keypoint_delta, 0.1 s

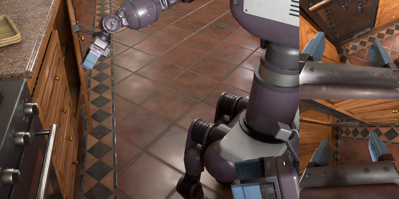R -238 616 1024, -49 65 -59, -31 50 81, 78. L 174 523 412, -92 35 16, 30 39 87, 94. Camera 1385, -1 61 79, 100 1 0

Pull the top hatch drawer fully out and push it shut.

R467518517463504523490496525 L500500500
